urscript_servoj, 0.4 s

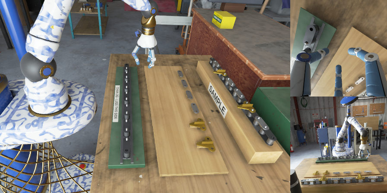R joints -48 27 -21 97 12 59 23, 454 255 75, -1 1 -100, 100 1 -1, 57, tips 0 -36 147, 32 18 147, -32 18 146. Torso joints 503. Base. Camera 381 -628 533, 7 79 -60, 100 -5 5
servoj([-0.8440, 0.4730, -0.3631, 1.6891, 0.2038, 1.0254, 0.3961])
rq_move(153)
set_thumb([0.000, -0.036, 0.147])
set_index([0.032, 0.018, 0.147])
set_middle([-0.032, 0.018, 0.146])
set_torso([0.503])
set_base([0.000, 0.000, 0.0000])

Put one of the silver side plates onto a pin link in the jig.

servoj([-0.6776, 0.7093, -0.3380, 1.3243, 0.2485, 1.1511, 0.3003])
set_middle([-0.032, 0.018, 0.147])
